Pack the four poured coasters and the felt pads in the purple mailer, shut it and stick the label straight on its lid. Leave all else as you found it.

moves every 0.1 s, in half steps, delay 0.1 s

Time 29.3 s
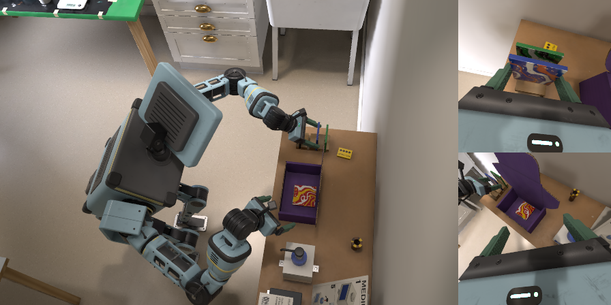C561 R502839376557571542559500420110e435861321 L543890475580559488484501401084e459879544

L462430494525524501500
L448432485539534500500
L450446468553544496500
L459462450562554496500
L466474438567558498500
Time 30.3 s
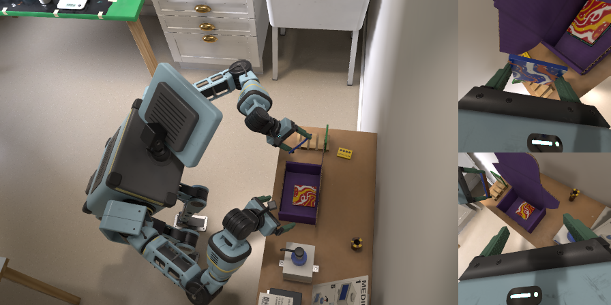C561 R502839376557571542559500420110e435861321 L523868452571569485430570487084e469856533

L479498437563564496500
L485510439561566497500
L490516441561568497500
L493516440561568497500
L491516439559568497500
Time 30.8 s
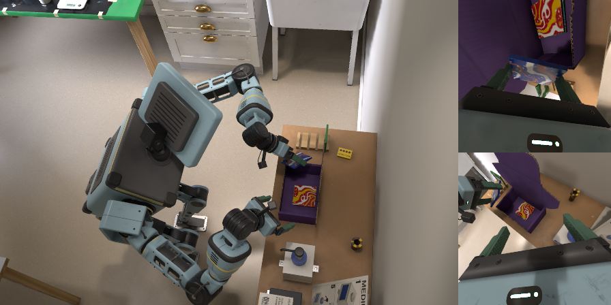C561 R502839376557571542559500420110e435861321 L518869436565575486450556566084e474846520

L491518439559568497500
L493524440559568497500
L497532441555566497500
L499534452544552497500
L500532466529536498500
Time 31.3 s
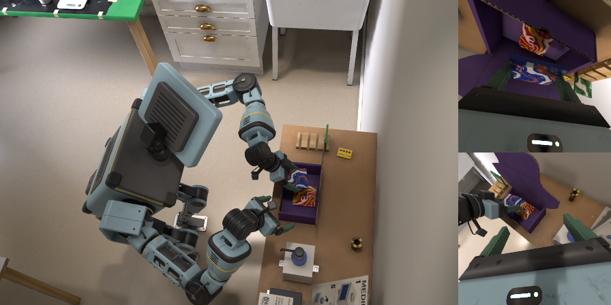C561 R502839375557571542559500420110e435861321 L517876419559580488506510599084e476840503

L501520481515520499500
hold
hold
hold
L507514498
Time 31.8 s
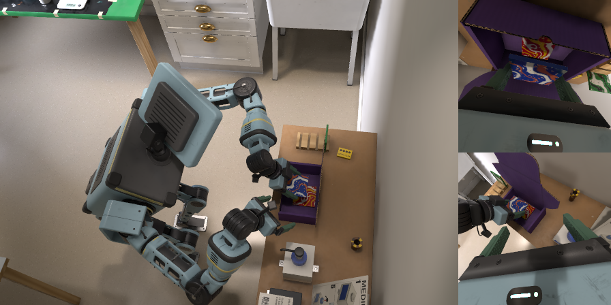C561 R502839376557571542559500420110e435861321 L517880416558581489519500598084e476841498

L516534497
L527556497500498500500
L532568495
L526562495
L514550497
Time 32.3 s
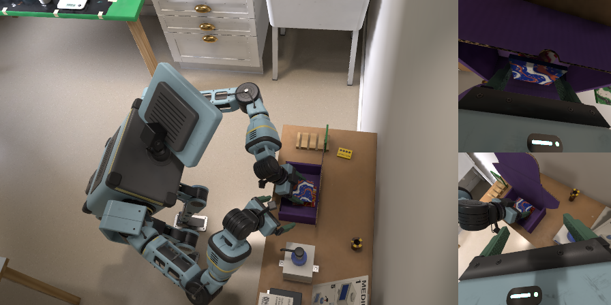C561 R502839376557571542559500420110e435861321 L523893415558581490518500598084e477846497

L507532498
L503518499501498498500
L500508500
L500502500500500500500
L500500500
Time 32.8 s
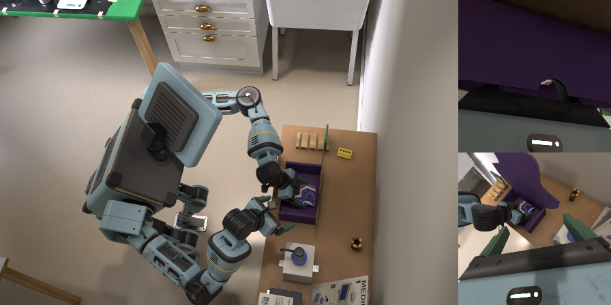C561 R502839376557571542559500420110e435861321 L524899414558581490517500599084e477851495

hold
L500500500500500500520
hold
hold
hold
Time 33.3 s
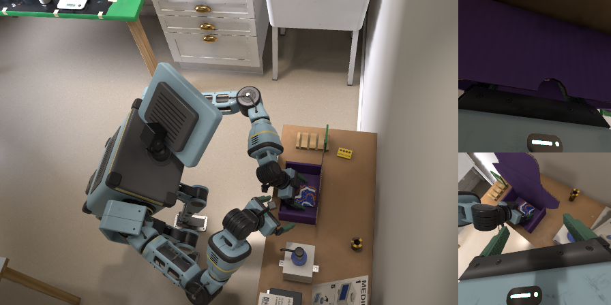C561 R502839376557571542559500420110e435861321 L524899414558581490517500599104e477851495

hold
hold
L498478499
L494454500
L483428504497498501500
L474414512495492502500
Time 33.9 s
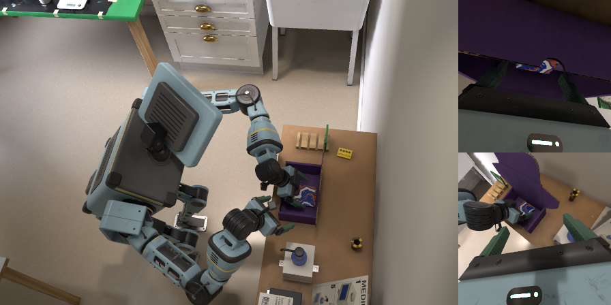C561 R502839376557571542559500420110e435861321 L523892415558581490517500599104e477848496

L470414527485480501500
L471426543471466502500
L484446554456450503500
L497464559445438503500
L505478560441434503500
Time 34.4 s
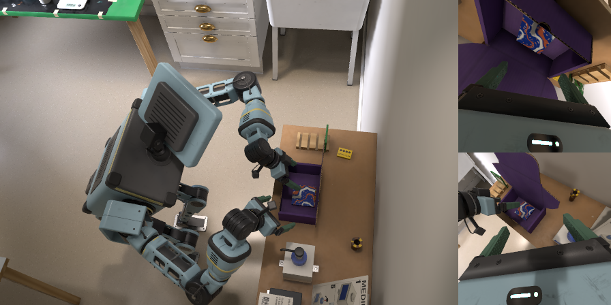C561 R502839376557571542560500420110e435861321 L517873425561578487486527595104e476841506

L507482560441432503500
L509484561439432503500e490520556
L511484562439432503500
L513488563438432504500
L515496561438432506500
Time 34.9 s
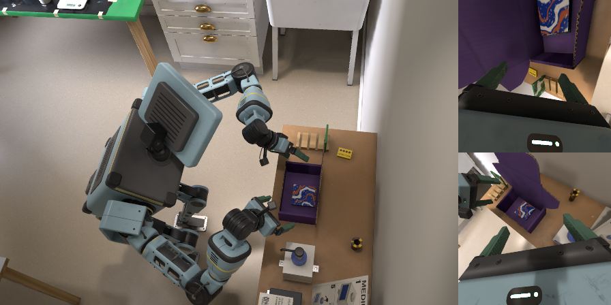C561 R502839376557571542560500420110e435861321 L519868442567572485438566541104e473847522

L526514557436434506500
L535530554434436505500
L542542554433438507500
L543544555433438507500
L543544557432438504500e475550538
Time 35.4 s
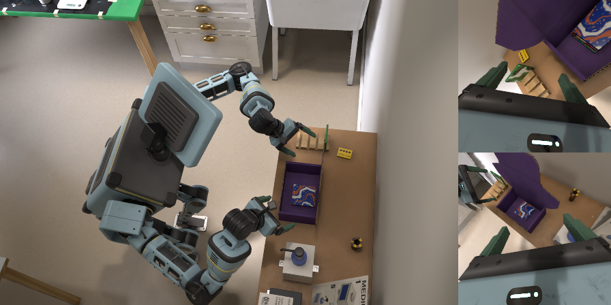C561 R502839376557571542559500420110e435861321 L528874457572568485433561457104e469859534

L543544557432438504500e474546535
L543546557433438507500
L542544554436440506500
L535536543447452504500
L525524531463466503500
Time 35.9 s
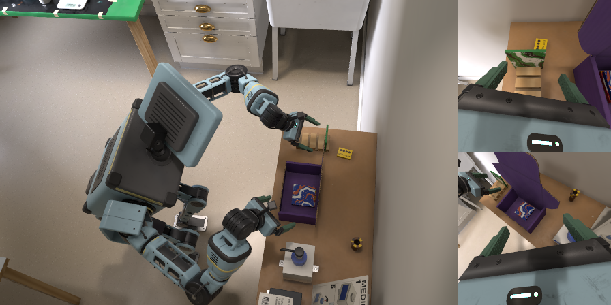C561 R502839376557571542559500420110e435861321 L539886472576564487473513404104e462873543

L511512515480482501500
L502504505494494500500
hold
hold
L511508498
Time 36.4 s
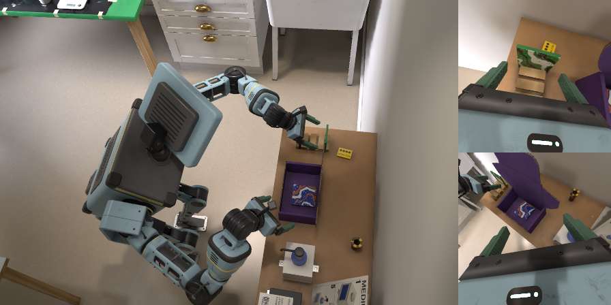C561 R502839376557571542559500420110e435861321 L542888475577563488485500401104e460877544

L523516496502500501500
L534524494
L539524493
L534520496
L523512496
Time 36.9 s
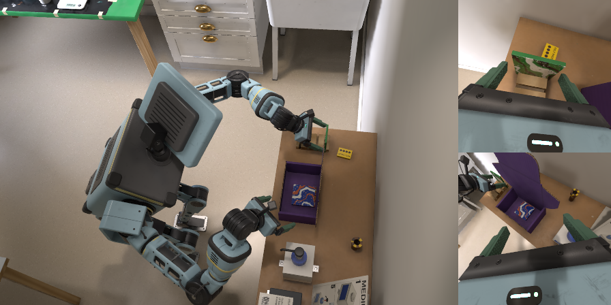C561 R502839376557571542559500420110e435861321 L549893474577563488485500401104e462878540

L511504498
hold
hold
hold
L500500500500500500472
hold
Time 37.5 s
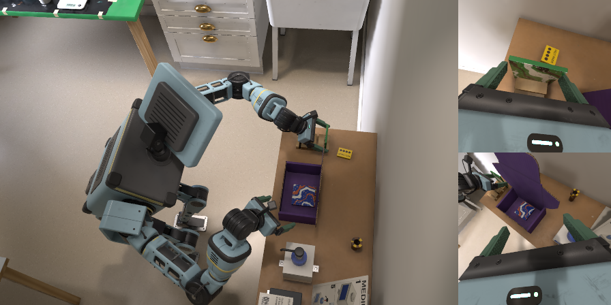C561 R502839376557571542559500420110e435861321 L552894473577563488485500401104e463879538

hold
hold
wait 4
L500486500
L497470501
L485452501504504500500
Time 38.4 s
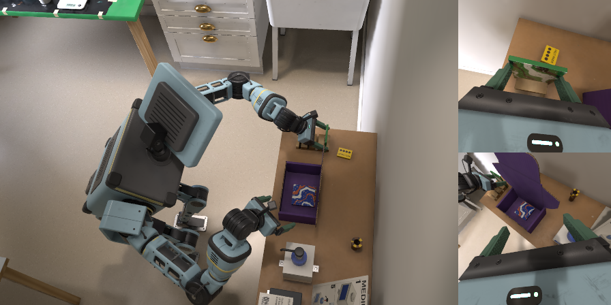C561 R502839376557571542559500420110e435861321 L552893473577563488485500401084e463878538

L465442502511510500500e497468520
L439436503519520501500e490460533
L423442501528526500500e487462536
L424452486539536498500
L437462468551546496500
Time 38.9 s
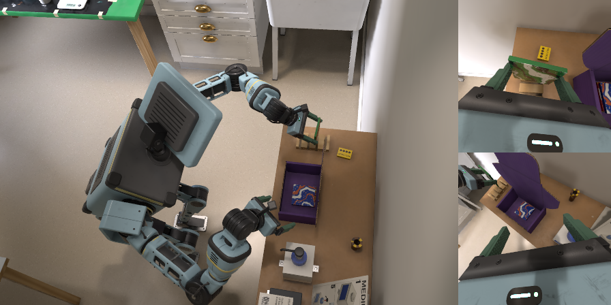C561 R502839376557571542560500420110e435861321 L540878473576564487472514405084e462870543

L451470447560556495500
L461476434566562495500
L466478432570564495500
L466478432571564493500
L467480434569564492500
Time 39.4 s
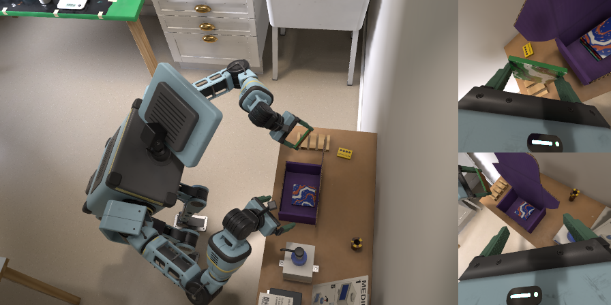C561 R502839376557571542559500420110e435861321 L526870460572568485434559453084e467860537

L469484435569564494500
L478494434567566493500e518450447
L484506434565568492500e515460450
L488514436564570494500
L490516436564570494500
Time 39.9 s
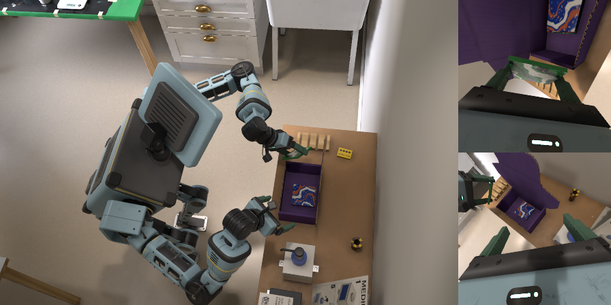C561 R502839376557571542559500420110e435861321 L519868442568572487437567539084e473847523

L490516436564570494500
L490518436564570494500
L492524435562570494500
L496532438560566493500
L499534451547554494500
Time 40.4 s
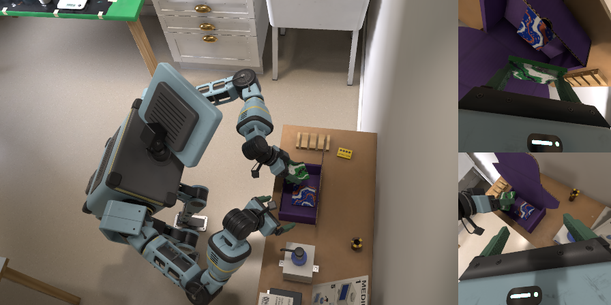C561 R502839376557571542559500420110e435861321 L517873424563576487488526596084e475841507

L501532464531538497500
L501522481515520499500
L500508494506506500500
hold
hold
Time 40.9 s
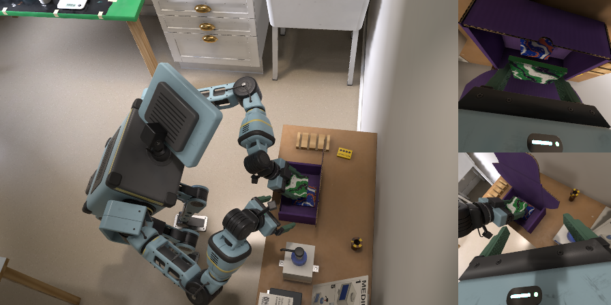C561 R502839376557571542559500420110e435861321 L517880416562578489518500598084e476840499

L507514498
L519530496
L530550494
L534558494498498499500
L527556495
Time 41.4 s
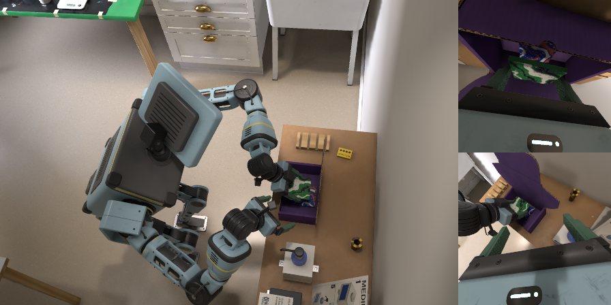C561 R502839376557571542559500420110e435861321 L520886415562578489518500598084e476844497

L518544498
L509528499
L503516499
hold
L500502500
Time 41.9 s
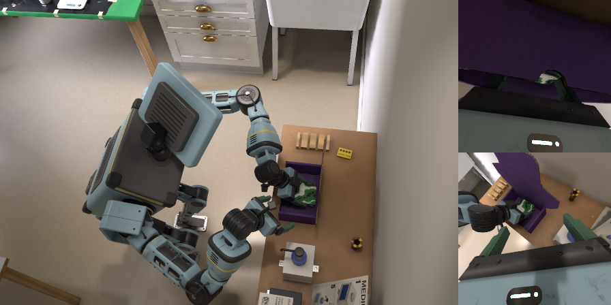C561 R502839376557571542559500420110e435861321 L525896414562578489517501599084e477850496

hold
hold
L500500500501500498520
hold
L498500499500500500500
hold
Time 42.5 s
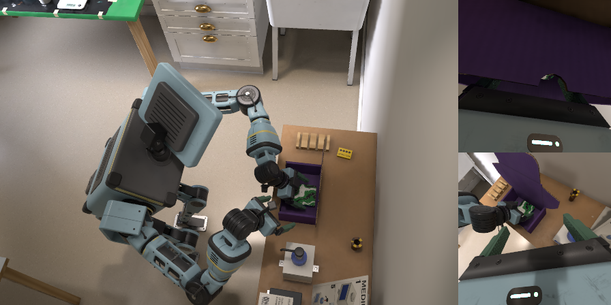C561 R502839376557571542559500420110e435861321 L525897414563577489517500599104e477850496

L500500500
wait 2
L497478501502500501496
L494452504499498502500
L485428511492492503500
L479422528483482504500
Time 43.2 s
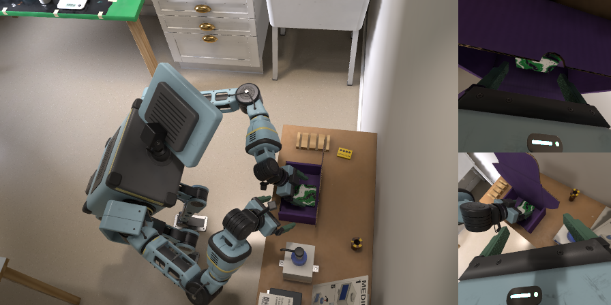C561 R502839375557571542559500420110e435861321 L524890415562578489516501599100e477847496

L482430553464462510500
L489448575448444514500
L494466590438434517500
L495482592435432518500
L495508592433430518500
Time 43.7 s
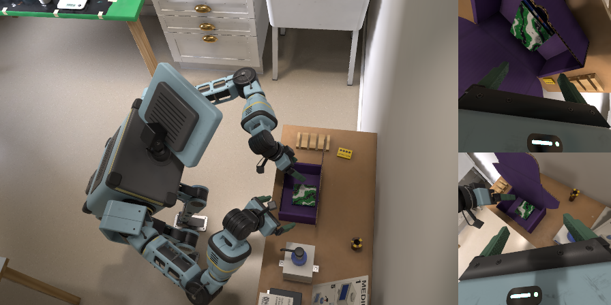C561 R502839376557571542560500420110e435861321 L520875433559579483470541586100e475845514

L496528590435430518500e467548603
L509536583437430521500e465546587
L530534569436432523500
L560532551437432525500
L584528538439432530500
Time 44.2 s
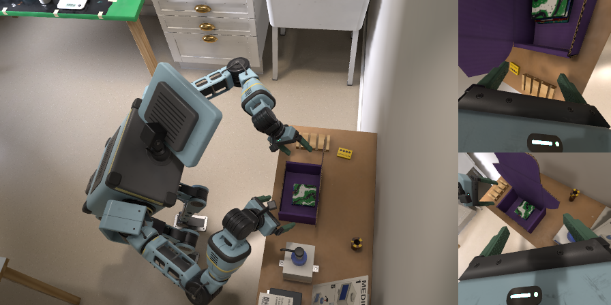C561 R502838376557571542559500420110e435861321 L524882454558577474423562515100e467857538

L593524531439432530500
L594524529440432529500
L593524531438432528500
L591522530440434529500
L576518525450446524500
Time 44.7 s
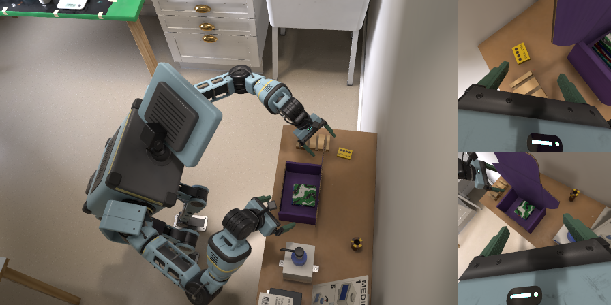C561 R502839376557571542559500420110e435861321 L549888463555576465427523436100e467867536

L556512515466460515500
L529506507483478506500
hold
L500498500500500500500
hold
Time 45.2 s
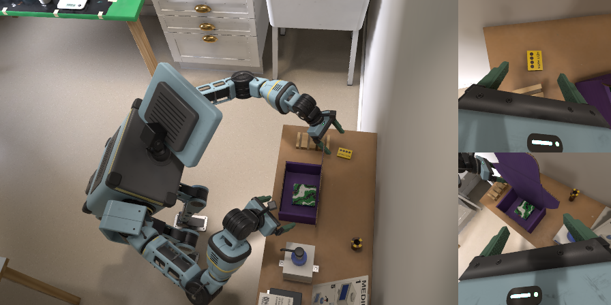C561 R502839376557571542559500420110e435861321 L559891466556574462444500417100e469870531

hold
L508508495500500500473
L517518489
L526530482
L532534478501500498500
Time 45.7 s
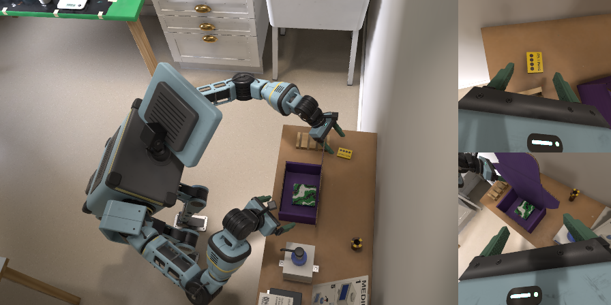C561 R502839376557571542559500420110e435861321 L561893464555574462444500417074e470870529

L529534481
L523530485
L516524491
L511516493
hold
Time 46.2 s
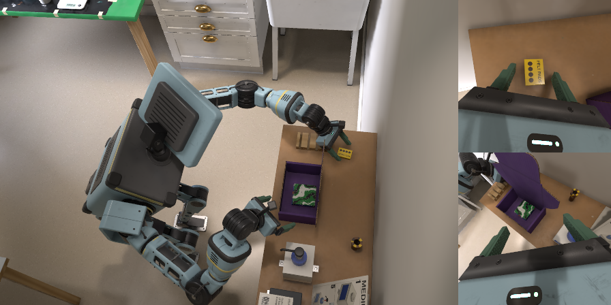C561 R502839376557571542559500420110e435861321 L568901460556574462444500417073e472872521

L501502498
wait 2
L500500500500500500460
L500500500500500500460
L500500500500500500460
L500500500500500500472
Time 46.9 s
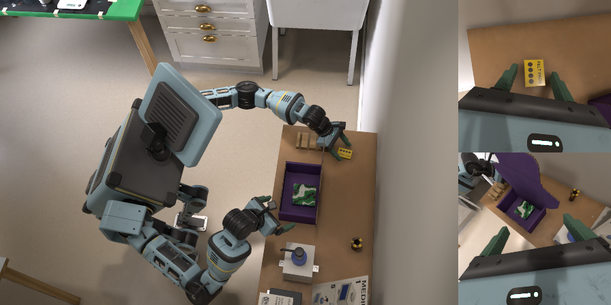C561 R502839376557571542559500420110e435861321 L568902460556574463444500417059e472873520

hold
L500500500
hold
hold
L497488501500498500490
L492472505
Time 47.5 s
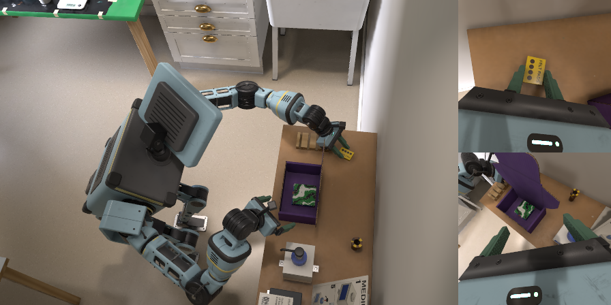C561 R502839376557571542559500420110e435861321 L568902460556574463444500417038e472873520

L477452517e493476536
L458438527499498502500
L440432533499496502500
L429434531499494502500
L422434526499490502500
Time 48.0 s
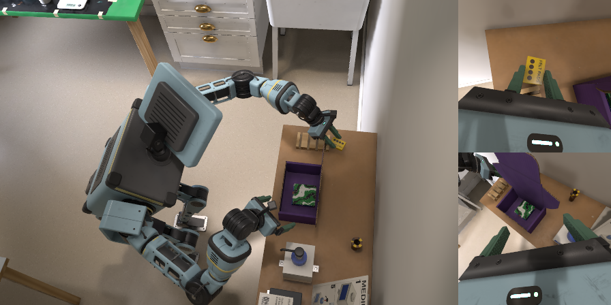C561 R502839376557571542560500420110e435861321 L558887466557574464447500415038e470868531

L418434520501488503500
L422436509501488503500
L429440490501488503500
L443446459499488502500
L457452428499486502500
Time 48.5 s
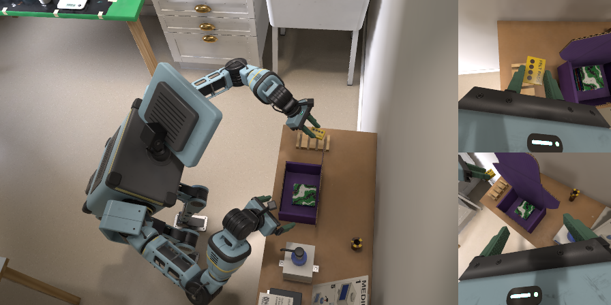C561 R502839376557571542560500420110e435861321 L537870468560575471456500410038e464862542

L465460412501486503500
L466468408502486501500
L473494408500488500500
L477522408500488500500e525492422
L482540406499486502500
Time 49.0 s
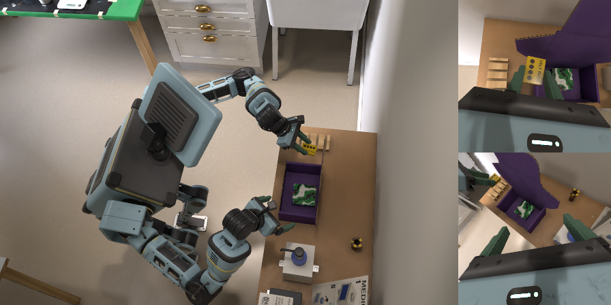C561 R502839376557571542559500420110e435861321 L528864444562576479468500405038e473856524

L484542406500486500500
L484546406500488500500
L485544411500488500500
L487538427500490500500
L490526447500494500500
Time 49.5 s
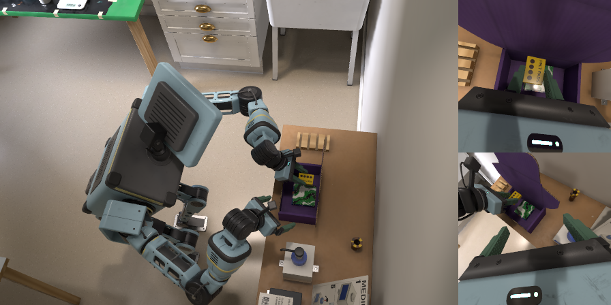C561 R502839376557571542559500420110e435861321 L524876420563577487480500402038e477858501

L495512474
L498504493
hold
hold
L504512500
L511528500
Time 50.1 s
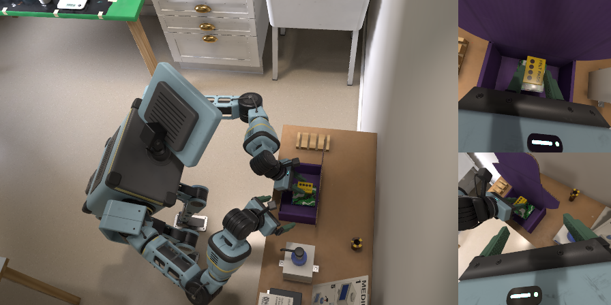C561 R502839376557571542559500420110e435861321 L523878415563577488482500402038e477859494

L519546501500498500500
L523556500
L518552498
L511542500
L504528500
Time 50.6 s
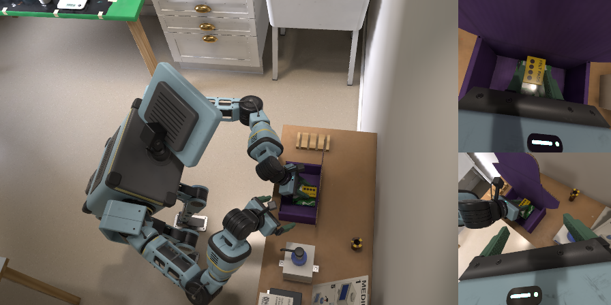C561 R502839376557571542559500420110e435861321 L527890414563577489483500402038e477865494

L502518501
hold
hold
hold
L500500500500500500500
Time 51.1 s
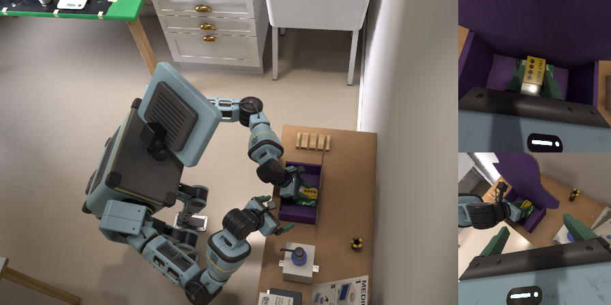C561 R502838376557571542559500420110e435861321 L528893414564576488483500402038e476867494

hold
hold
hold
L500502500500500500522
hold
hold
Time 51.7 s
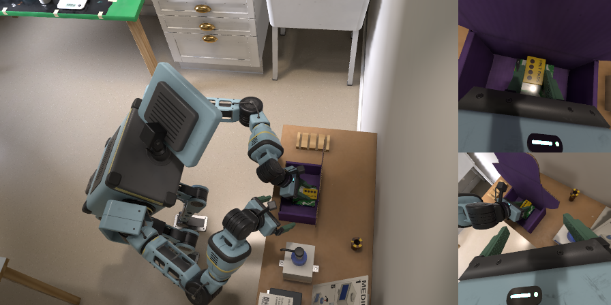C561 R502839376557571542559500420110e435861321 L528894414564576488483499402045e476867494

hold
hold
hold
R500500500502500501460 L497484501501500503500
R500500500502500501460 L490464503
R503502499500500500460 L477440504
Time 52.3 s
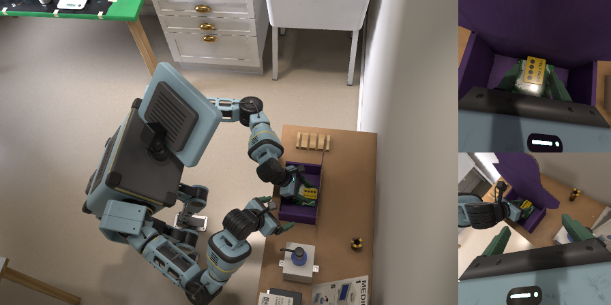C561 R502839376557571542559500420097e435861321 L528891415563576489483500402060e476866494

R510504497498496499460 L466424506500502500500
R529514492497488503472 L466412504494512498500
R550524487496478505500 L474410501489522496500
R567532482493472506500 L484406498483534494500
R574534479492468505500 L491400495480544490500
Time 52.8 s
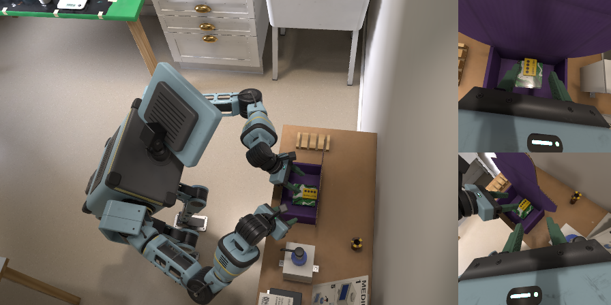C561 R510842373550573547569500427047e437861323 L520869415563574477471495404060e477858498

R572534480493468506500 L495400496478546490500
R565532480493472506500 L495402496476546489500
R551524483494478504500 L497402497476544489500
R537516488495484502500 L501402498480540490500
R520508493 L518406504485530494500
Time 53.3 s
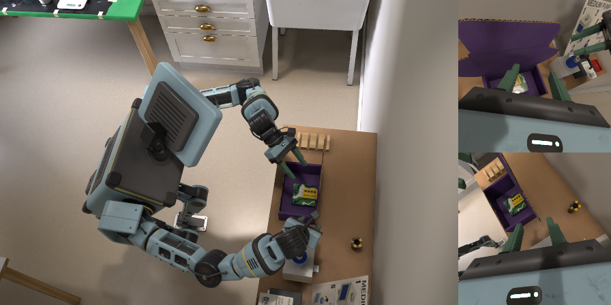C561 R526850368532578553585501447047e444852335 L518842414552559438434482427060e476854510

L536418507491516496500
L540440509496506499500
L531458508
L518478504
hold
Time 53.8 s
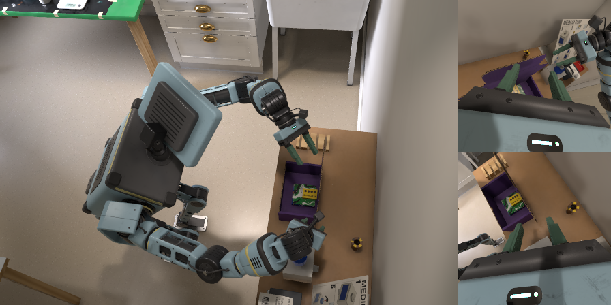C561 R528851368531579553586501449047e445849338 L526825416545554429425480437060e476846507

hold
L510502491501500498479
L522506481
L534512468
L540516462
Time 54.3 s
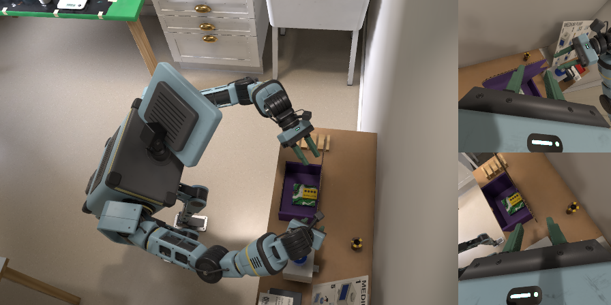C561 R528851368531579553586500449047e445849337 L530825413546554429425480437039e476845505

L537526469
L526532482
L507532494499500497500
L489524500
L479516505500500496500
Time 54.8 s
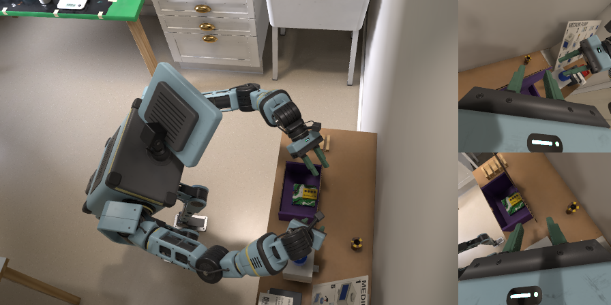C561 R528851368531579553586501449047e445849337 L536832408546553429425481437039e477848499

L474514505498500493500
R502502501 L471514504498500489500
L468516505497500484500
L468522505496500481500
L468530505495500479500
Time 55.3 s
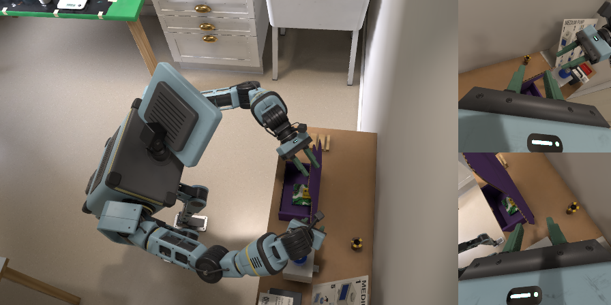C561 R528851368531579553586500449047e445849338 L528835409552546428423488437039e477854506

L469544503498500478500
L473558503500502477500
L482570502508506473500
L489568500515512467500
L491564501522514465500e489522530
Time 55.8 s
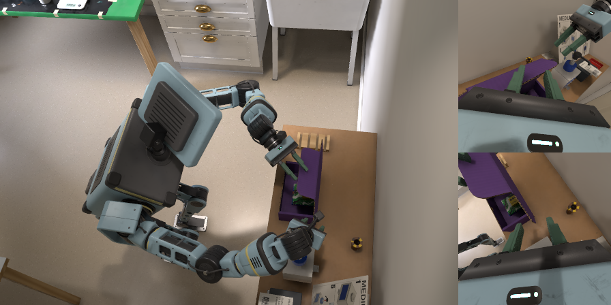C561 R528851368531579553586501449047e445849338 L520845411560532427421510439039e475865516

L494564500527514469500
L498560499519510484500
L500554500510504497500
L497536501505502504500
L490510503502500505500
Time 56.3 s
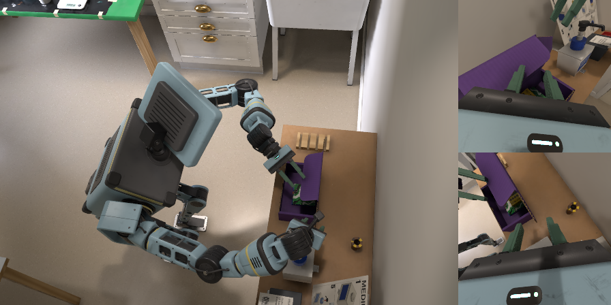C561 R528851368531579553586501449047e445849338 L518860411559533426420532449039e472871521

L486474503498496512500
L484444503491494518500
L491428501485490529500
L500428500481486538500e512456473
L496434509481486538500e509458482
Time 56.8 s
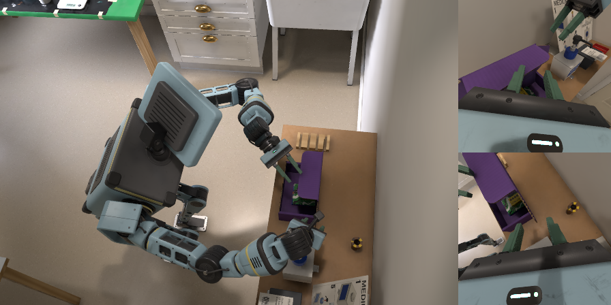C561 R528851368531579553586500449047e445849338 L515848411557537427419513443039e474866519

L487442518484488532500e504466495
L479458528491492518500
L474474529497498507500
L482490519
hold
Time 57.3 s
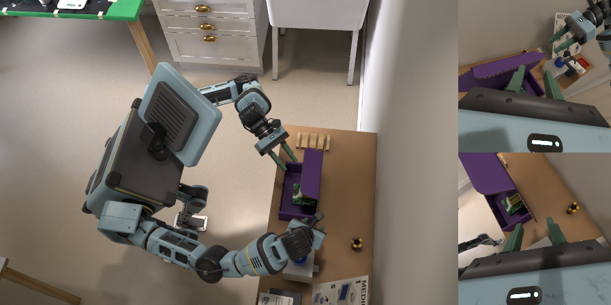C561 R528851368531579553586500449047e445849338 L510837417555542427423492437039e474858519

hold
hold
L506498517504504500509
L512498541510510502500
L523496569516518504500
L529496586520524503500
